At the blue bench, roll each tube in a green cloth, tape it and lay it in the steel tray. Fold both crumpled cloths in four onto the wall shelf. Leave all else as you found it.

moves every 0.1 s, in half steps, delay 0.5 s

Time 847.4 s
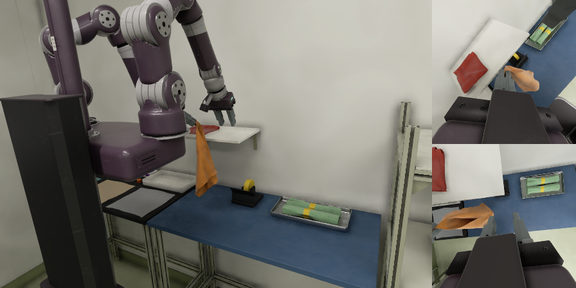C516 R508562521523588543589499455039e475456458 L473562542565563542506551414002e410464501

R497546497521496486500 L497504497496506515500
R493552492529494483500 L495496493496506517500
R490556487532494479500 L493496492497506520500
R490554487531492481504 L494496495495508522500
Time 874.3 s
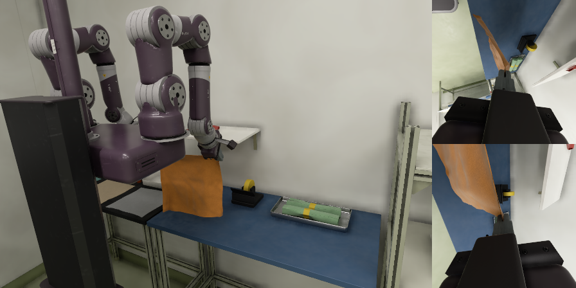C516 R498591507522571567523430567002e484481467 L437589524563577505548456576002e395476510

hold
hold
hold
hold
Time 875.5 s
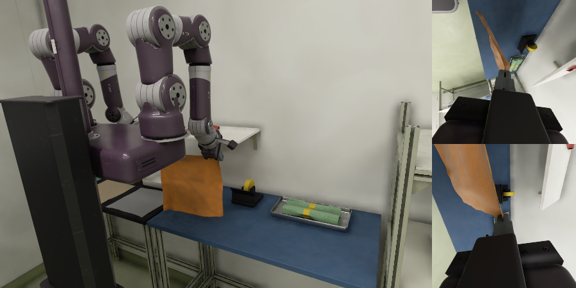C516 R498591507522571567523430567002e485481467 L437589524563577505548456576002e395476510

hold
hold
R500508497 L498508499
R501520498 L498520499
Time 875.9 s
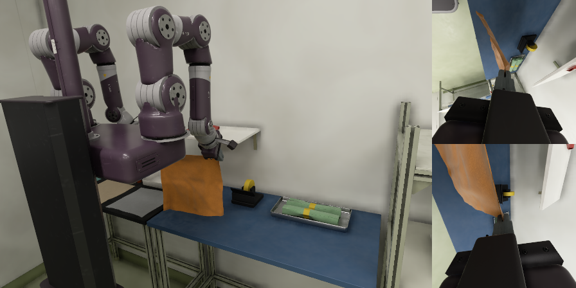C516 R498591507522571567523430567002e485481467 L437589524563577505548456576002e395476510

R500532500e517536527 L499532502502500501500e516528534
R500540503 L499540504
R501542508501500498500 L502542507503500500500
R501538508 L502540510506502499500e518538535
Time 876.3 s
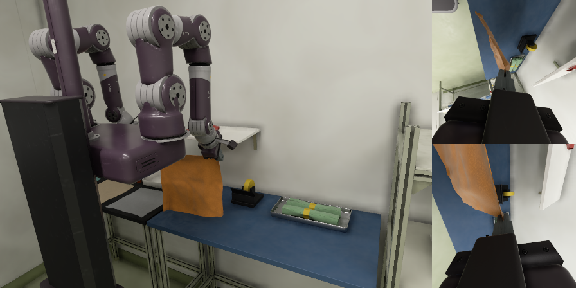C516 R498591507522571567523430567002e485481467 L437589524563577505548456576002e395476510

R504534514 L505534517507502501500
R507530523503500500500 L506532525508500499500
R509526530504500498500 L508526532508502499500
R511520532504500498500 L509522533506504499500
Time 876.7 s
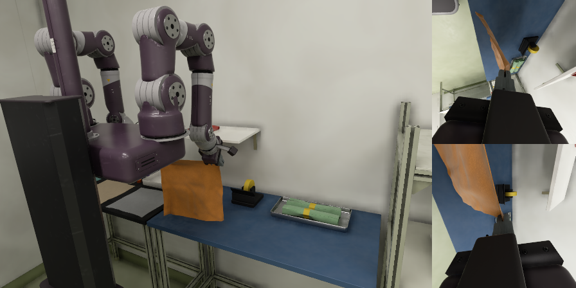C516 R498598508522571567523429567002e487488472 L437595524563578505548456576002e398481516

R512514536504500498500 L511516537504504501500
R513512538504500498500 L510514539504504501500
R513514538504500498500 L511514540506504502500
R511514537504500498500 L513514538507504501500
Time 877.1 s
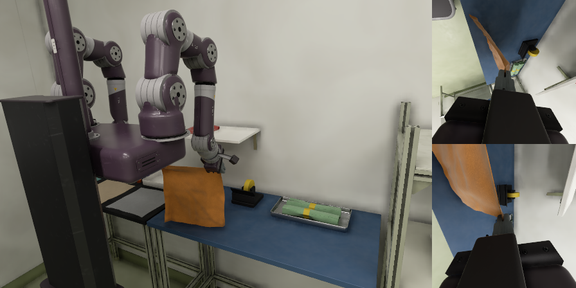C516 R499606512523570568523429566002e488496476 L439604528564577507549453573002e400490522

R512512536504500498500 L511514537507506501500
R512512536504500498500 L511514537504506501500
R511516534 L511516534504506501500
R511518532503500500500 L509518533507506501500
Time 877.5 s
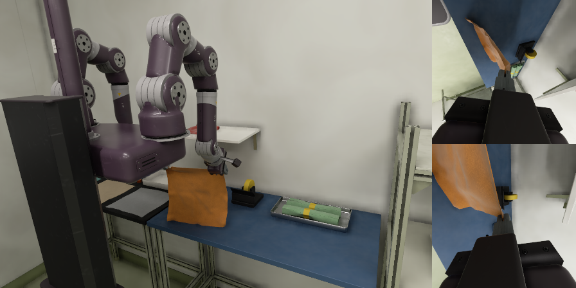C516 R502610520523568570522426564002e489502479 L441608536564577507552450570002e401495526

R510524529 L509524530509508502500
R510528526 L509528528509508502500
R508532522 L507530526510508500500
R508532522497500500500 L506532525510510500500
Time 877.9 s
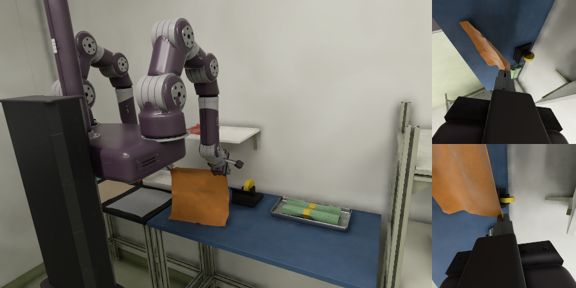C516 R505614528524565572521424562002e489507483 L444612545564577507555448566002e402499530

R508534522 L507534523509510502500
R508534522497500500500 L507534523509508502500
R506534521496500502500 L507532523507508503500
R506534518496500502500 L505532522507510503500
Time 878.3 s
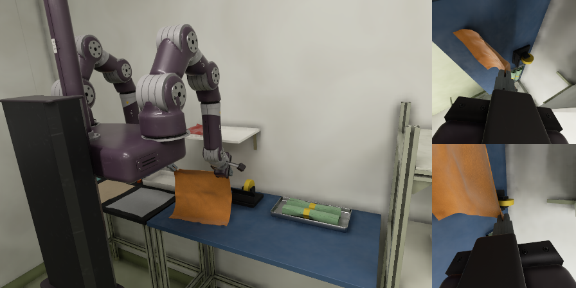C516 R507619535524565572521424561002e489513486 L447617552563577507559446560002e404505534

R506534518496500502500 L506534521507510503500
R506534518496500502500 L505534519505508504500
R504528514 L503528515505506504500
R504520508497500500500 L501520511503504503500
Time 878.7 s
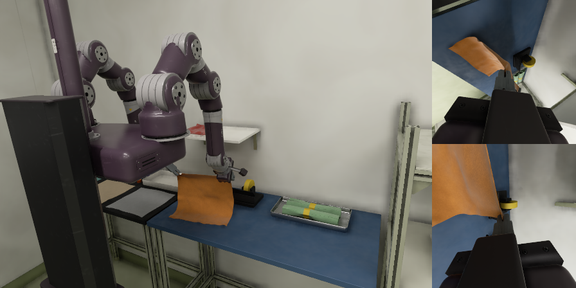C516 R510628541524566571521425563002e490522489 L449626558563577507564442551002e405515538

hold
L498500499502502501500
hold
hold
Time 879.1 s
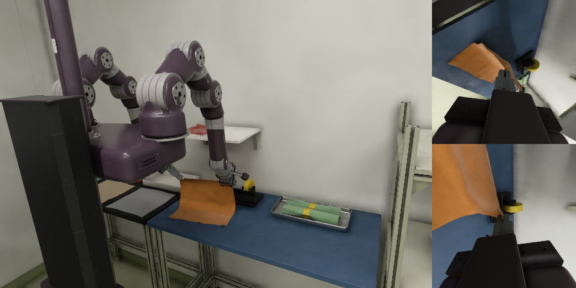C516 R511635545523568569522427565002e491528491 L450633563562578506568442545002e406521540

hold
hold
hold
R501498498
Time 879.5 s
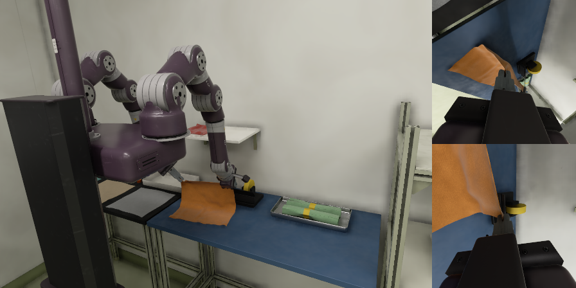C516 R512638547523570568522428566002e491530491 L450636564561579506570442542002e406524541

hold
hold
hold
R498502490 L498502493502502501500
R497508482497500500500 L496508486502506501500
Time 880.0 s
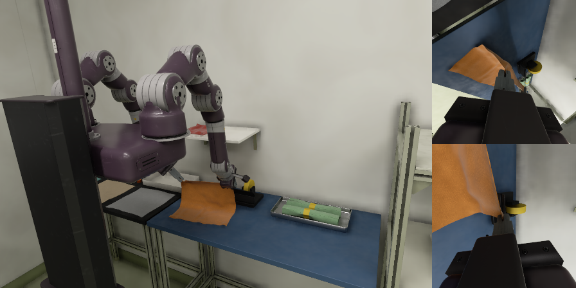C516 R512638547523569568522428566002e491530491 L450636564561579506570442542002e406524541

R493514474496502502500 L494512479503510503500
R491516467493502502500 L493516474503514505500
R490520464493502502500 L493522471503516505500
R492522465493502502500 L490524471502516504500
R491524467493502502500 L490522471502514504500
R489524468493502502500 L490524471502514504500
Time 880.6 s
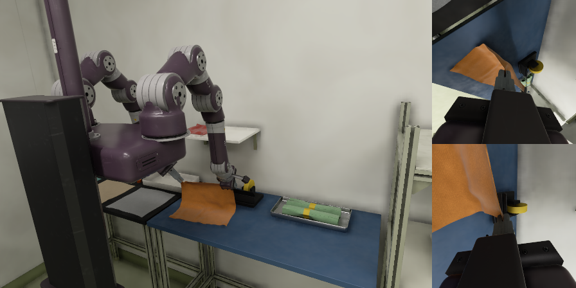C516 R511639545523570568522429566002e491531491 L450636563561579505571443540002e406524541

R489526468493500502500 L490526471501516506500
R491526470493500502500 L490528471501516506500
R491528470493500502500 L490528474502514504500
R490528471493500502500 L490528474502514504500
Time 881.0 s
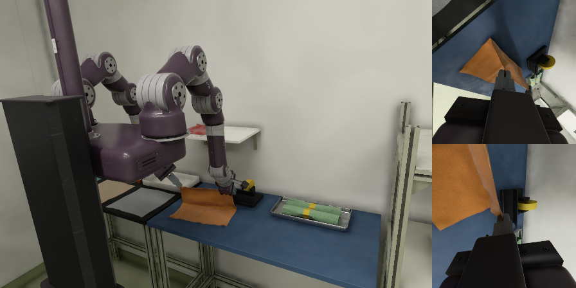C516 R510643538523573564525432569002e491532490 L448641558559581500577444531002e406528540

R490526471492500504500 L490528471502516504500
R490526471492500504500 L490528471502516504500
R490526471489500504500 L490530474503518503500
R491524472489500504500 L490530477505518504500
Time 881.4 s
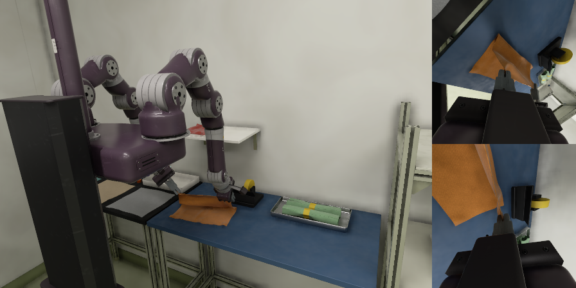C516 R508649532522577560526436572002e491536489 L446647552556583494582447522002e407532540

R492520478490500502500 L492524481505516504500
R494514485493500502500 L494516485503510503500
R496506492 L496508492502506501500
L498500496
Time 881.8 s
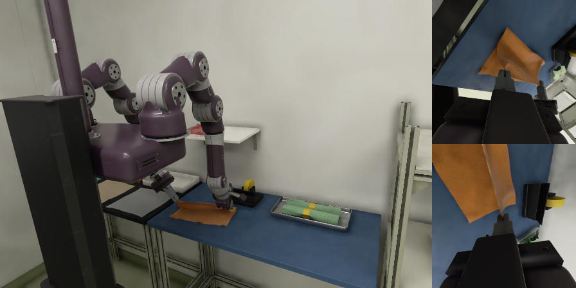C516 R506655526520581556528441576002e491540488 L445653547553584489585449512002e407537539

hold
hold
R498502493497500500500 L499502494503504500500
R496504486496502502500 L499508489504510501500
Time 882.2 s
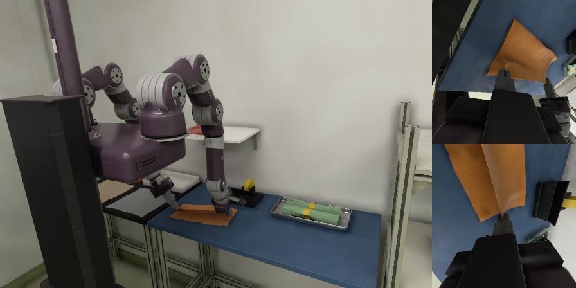C516 R504660522518585550529447580002e491542488 L443659542549586485587450500002e408542538

R491508480493502502500 L497514482506516502500
R490512477490502502500 L496518479509520502500
R492518478489502504500 L496522479509518502500
R492518481492502504500 L497522482506516502500
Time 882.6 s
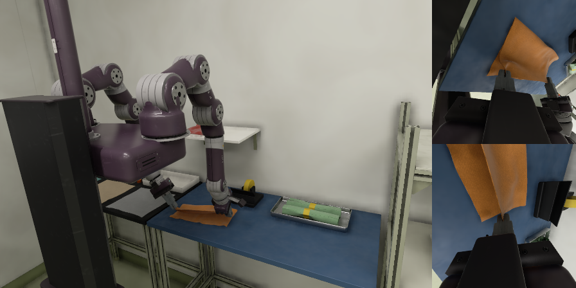C516 R504660522518585550529447580002e491542488 L443659542549586485587450499002e408542537

R494516485495502503500 L497520487506512502500
R495512491 L496514492504508501500
R498506496497500500500
L498502496
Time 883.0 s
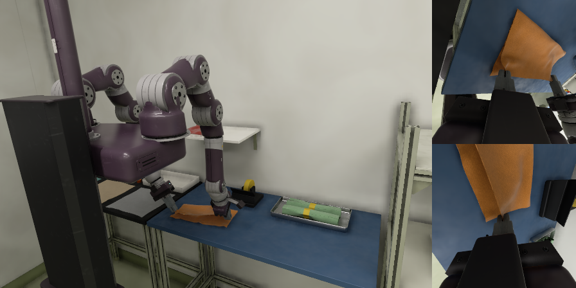C516 R502663518517588544531452582002e490543488 L443663539546587483586451487002e409545535

R498498499500500500500
hold
hold
hold
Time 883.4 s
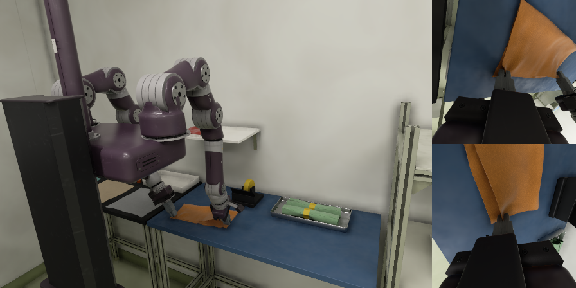C516 R501666515516590541533456583002e490545487 L442667537544588482585453478002e409548534

hold
R501500498
L498500496
R498502499
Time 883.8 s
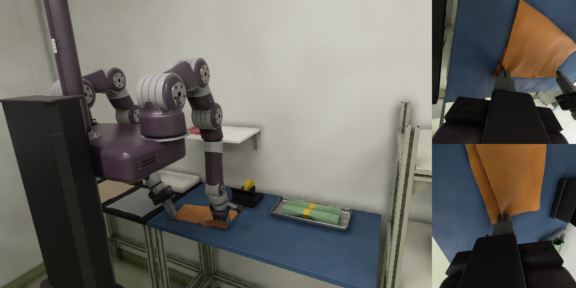C516 R501667515516590541533456584002e490545488 L442667537544588482585453478002e409548534

R497502495500502500500 L498500496500502503500
R494502488500506500500 L498500496499506502500
R491502480500510500500 L498500496499510502500
R486502473500512500500 L497500497500512500500
R482502468500514500500 L495500496500514500500
R480502464499516502500 L495500496500516500500
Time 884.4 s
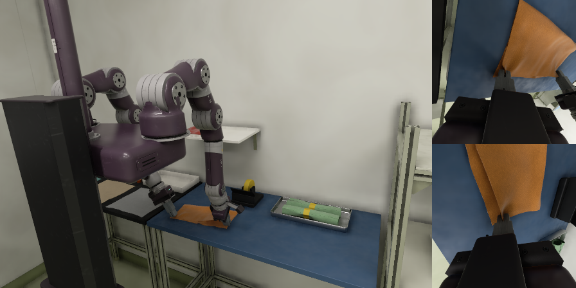C516 R501667515516590541533456584002e490546487 L442667537544588482585453478002e409548534

R480502464497516500500 L495500496500516503500
R479502465498516499500 L497500497500516503500
R478502467500516500500 L497500497500516500500
R479502468499514502500 L497500497500514500500
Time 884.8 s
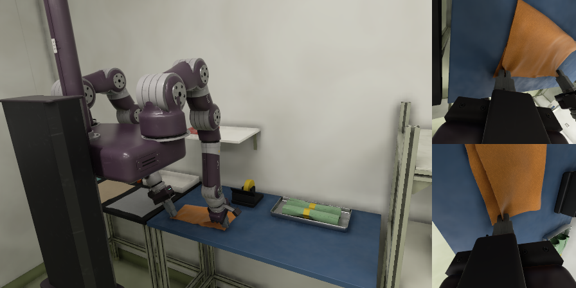C516 R499667511519590540539456581002e488546487 L442666537543588479583453472002e410548535

R482502475499512502500 L497500497502512501500
R485502480500510500500 L498500496500510503500
R491502485500506500500
L500500497500502500500
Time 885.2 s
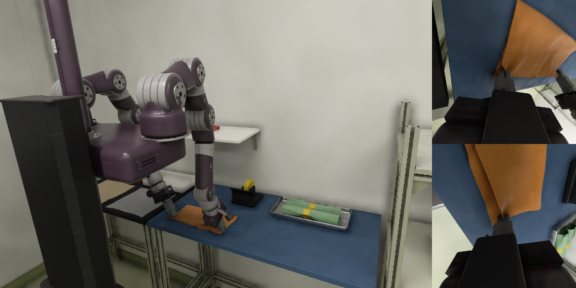C516 R496667504524590537548456576002e484546487 L442666537540588474580453462002e411548537

R498502496
hold
R498500496500500500510 L497500497500500500510
R500498497500500500507 L497496497500500500507
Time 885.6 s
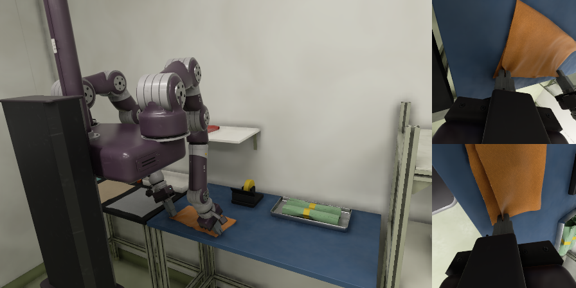C516 R492667500527590535554456571002e479546487 L441666537537588471576453455002e412548538

R498498493497500500507 L500492497500500500507
R498492499 L498490499
R498490496500500500515 L499488502500500500508
R495488493 L496488502
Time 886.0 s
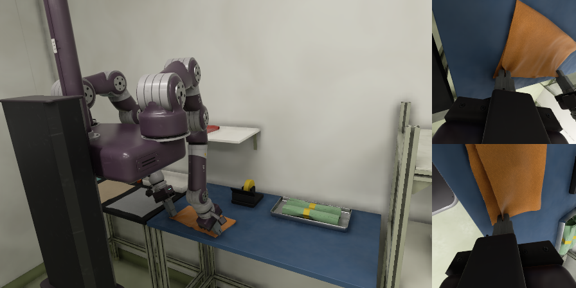C516 R492667500527589536554455571010e479546487 L441666537537588471576453455010e411548538

R492486488 L490486502
R490486487 L487482503
R490486487 L486482504500500500503
R490482484499498502500 L487478507
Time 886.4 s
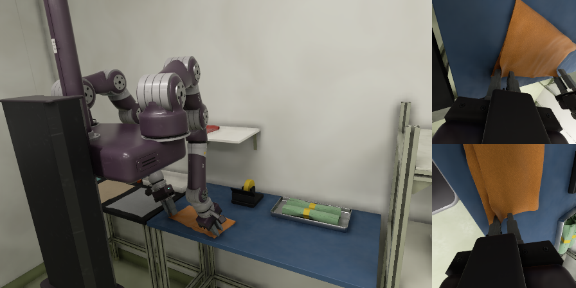C516 R492666499527590535554456571024e478545488 L441665537537588471576453455024e411547538

R492476488496492502504 L486474504
R498472499492482504500 L487472503
R505470507488472506500 L490474500499500502503
R511472512485468506500 L494476498
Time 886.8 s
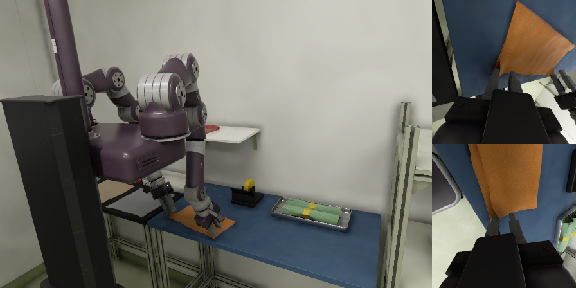C516 R490663497527590535554456571024e477543488 L439662538537588471576453455027e410544539

R514474514485468506500 L495480496
R514480514485468503500 L497486495
R515486517487466500503 L498490496502500501500
R513492518488466498500 L498492496
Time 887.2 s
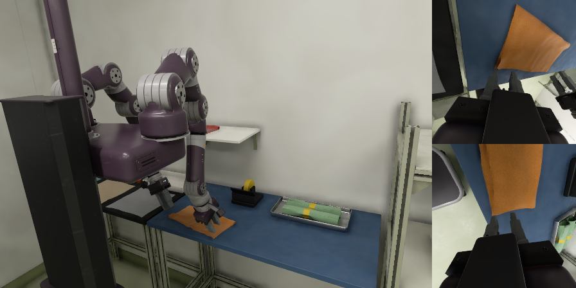C516 R489658496522592533548460578028e479538488 L436657539537588471576453455030e408539541

R515492520487466497504 L498494496503502503503
R516492521487466497500 L499496494
R518492522487468497500 L502494494
R518494522487468497500 L502494494502500501500
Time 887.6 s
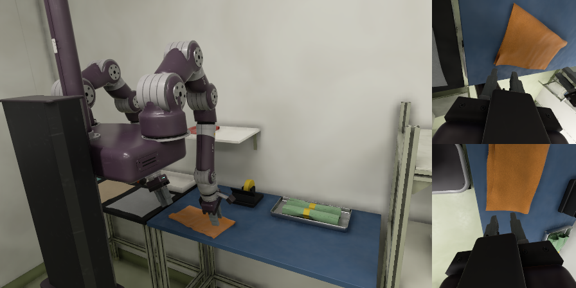C516 R492653499512596527528471591028e487529489 L435653539537588471576453455030e408535541

R520494523488466498500 L502496494503500503500
R518496522490466497500 L504496495503502503500
R518496522488466496503 L504496495503502503500
R515498520488466498500 L502496494
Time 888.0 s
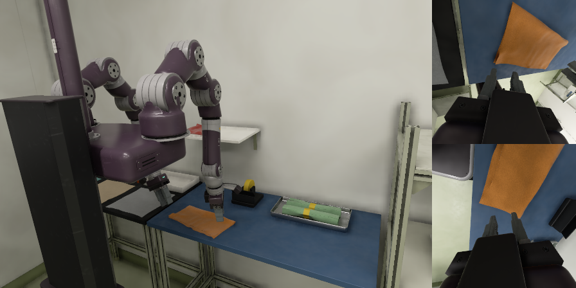C516 R496652505507598519501481598032e491525491 L436652538535589472577455454033e409533541

R515498520490468500500 L502496494502500504503
R516500518490466500500e522500536 L505496494503502505500
R516500518492466501500 L506496492505502504500
R513502513492472501500 L506498492503502503500
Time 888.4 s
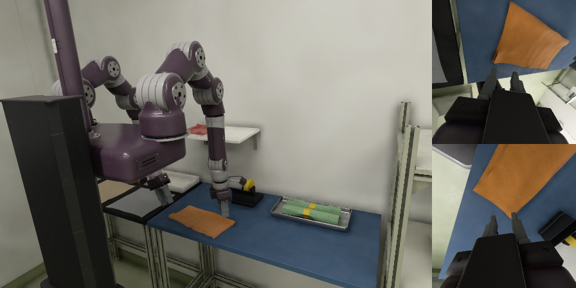C516 R500651509505599513478488597032e492525492 L436652537534590473577457452033e410532540

R510500513493476502500 L506498492503502503500
R507500511495478503500 L505496494
R507502508496480502500 L505496494502500501500
R508502506497482500500 L505498494500500503500
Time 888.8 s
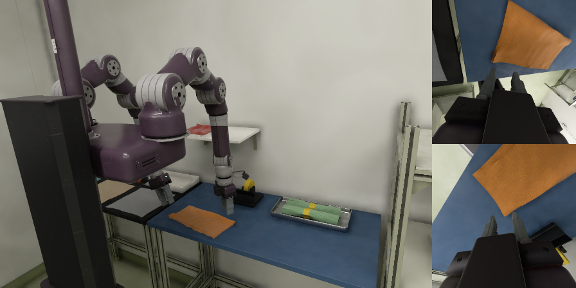C516 R504651514503600505451497587035e496525499 L437651536531592475578461451036e412530538

R503500503497490500500
L500498497502500501500
hold
hold
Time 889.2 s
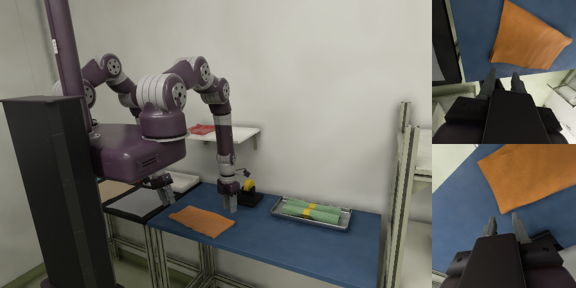C516 R506652517501600501437500578035e498526502 L439651535529593477578463449036e414529536

hold
hold
hold
hold
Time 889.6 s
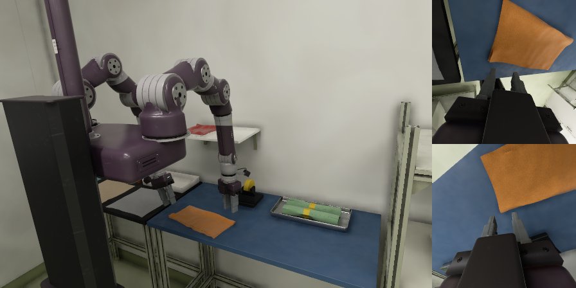C516 R506652518500600499434501575035e498527502 L439651535528593477579464449036e415529536

Re500500503 Le499502502
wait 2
R498496499500498500500
hold
R500498497
hold
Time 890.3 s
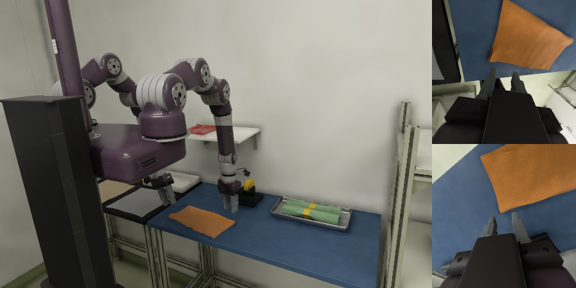C516 R506652518500600500434501575035e498527502 L439651535528593477578464449036e415529536

hold
hold
hold
hold
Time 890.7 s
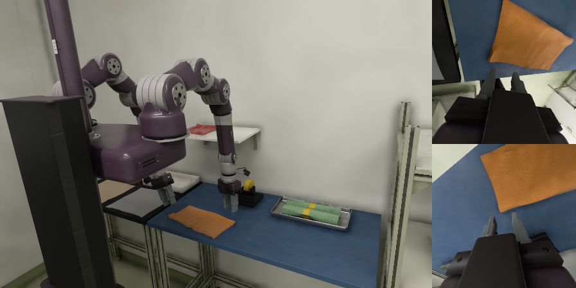C516 R506652518500600500433501575035e498527502 L439651535528593477578464449036e415529536

hold
hold
hold
hold
hold
R498498499 L500496497
Re500502500 L500498497e499502502
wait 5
R498496499
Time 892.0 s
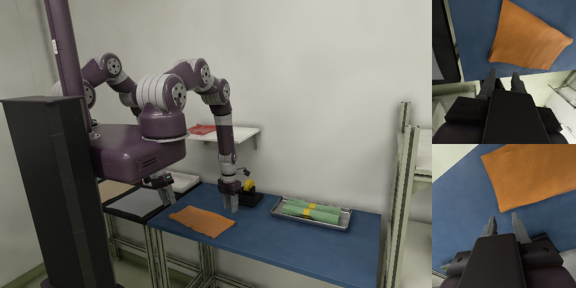C516 R506652518500600499433501575035e498527502 L439651535528593477578464449036e415528536

L498496499
hold
hold
hold
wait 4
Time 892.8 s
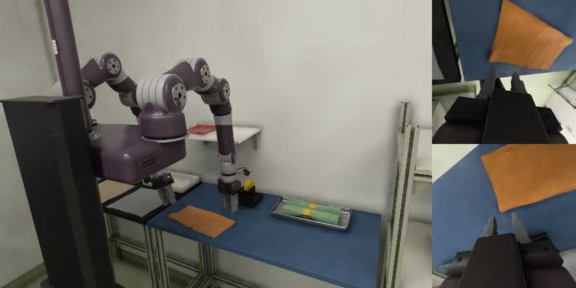C516 R506652518500600499434501575035e498526502 L439650535528593477578464449036e415528536

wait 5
L500498497
hold
hold
R501482493 L500480497
R503462490 L500458497
R504440485 L501434493
R505426481 L504420488502500501500
R505422481 L507416485
R505424484 L509418482499502502500
R504426488 L512420482499502502500
R503428493 L515422481
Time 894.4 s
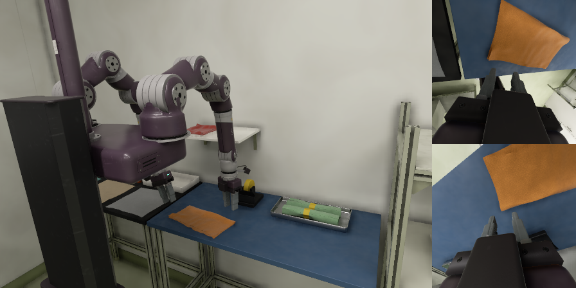C516 R507648517500600500434501575035e498522502 L439646535528593477579464449036e415524535

R499428494 L516426477502502504500
R498428496 L518428471505504507500
R500428497 L526430464507506508500
R500430497 L531430458507506511500
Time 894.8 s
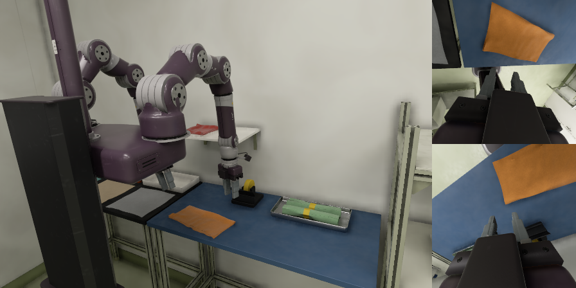C516 R508630513501600500434500575035e499503498 L441627532527594479579466449036e416503530

R498434499 L538434453507506511500
R499438502 L543442450508504509500
R498444499 L546450450508504509500
R498450499 L547458451507506511500
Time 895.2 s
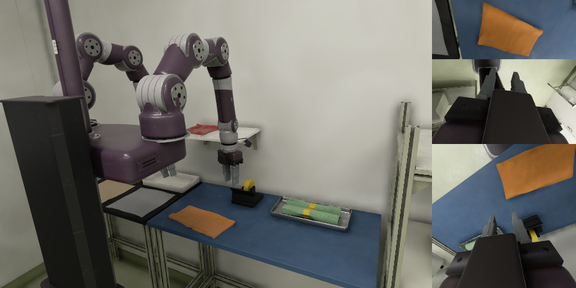C516 R508617513501600500433500575035e498492495 L444613528524595481579469447036e418491525

R498458499502500501500 L549466452508506512500
R498464499 L553474453510506513500
R498468499 L559478450511506512500
R498474499 L560482451511506512500
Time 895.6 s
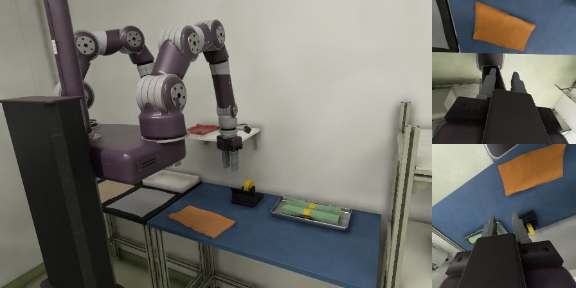C516 R508601512501600500434501575035e494478489 L454598518516598488579480442036e428474512

R497480497 L550488460508506509500
R496486499 L535492472506504505500
L517496485503502503500
hold
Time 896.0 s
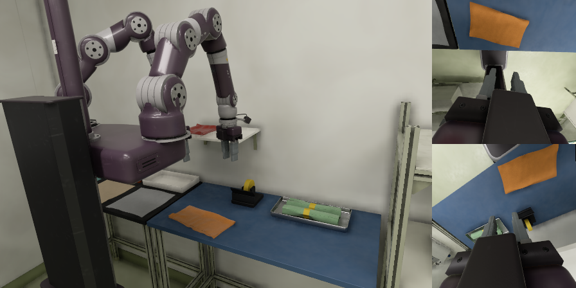C516 R508593512500600501434500575035e492472485 L465592509506600494578491438036e439469502

hold
hold
hold
hold
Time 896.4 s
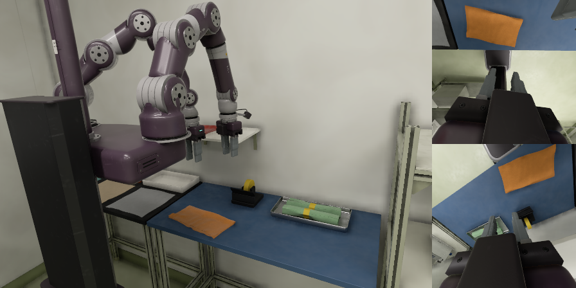C516 R509589512500600501434500575035e492470484 L475589501500600500576500435036e443470494

hold
R496498499 L497498497
hold
R496498499
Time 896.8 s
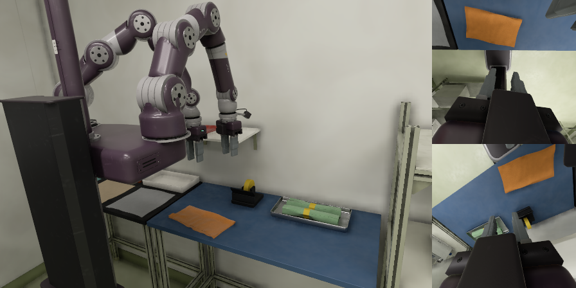C516 R508590512500600500434500575035e492470484 L475589501500600500576500434036e443470494

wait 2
R496500499 L496502499
R496506499e500510503 L496508499e502508501
R498516499e502520501 L497516500e502518501
R498526499e500530500 L498526499e500528500
R497534500e502536501 L498534499e502536501
R497542500e503542505 L496542499e504540501
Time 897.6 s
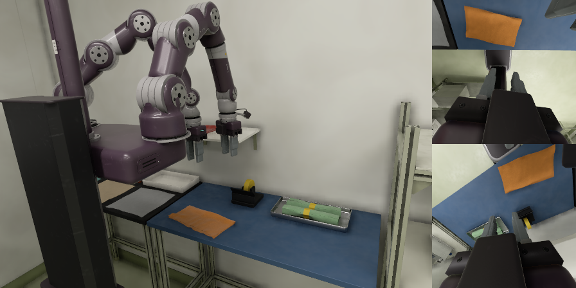C516 R508590512500600501434500575035e492470484 L475589501500600500576500434036e443470494

R498540499e503542505 L497542500e506540502
R497534497e502536501 L497534500e502536501
R497532497e500534500 L498532499e500534500
R496532499e499536502 L497532497e500534500
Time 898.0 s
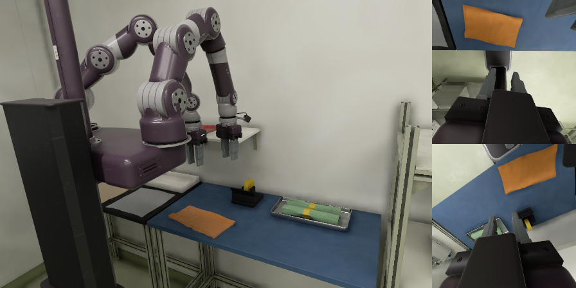C516 R508594512500600500434500575035e492474484 L475594501500600500576500434036e443474494

R496532499e500534503 L497532497e500534500
R496532499e500534503 L496532499e500534500
R498530499e500534500 L497530500e500532500
R498530499e500534500 L497532500e502532501
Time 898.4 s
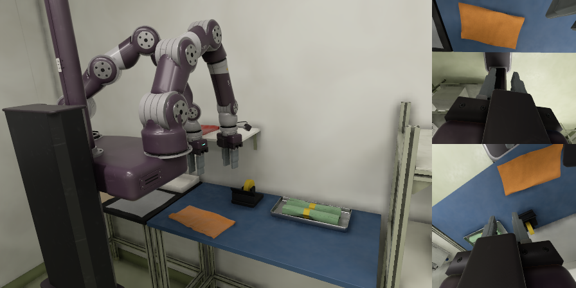C516 R508603512500600500434500575035e492482485 L475603501500600500576500434036e444482495

R497530497e502534501 L498530499e502532501
R496530499e500532503 L497530497e500532500
R497528500e500532500 L496528499e497530500
R497528500e498534499 L497528500e497532500
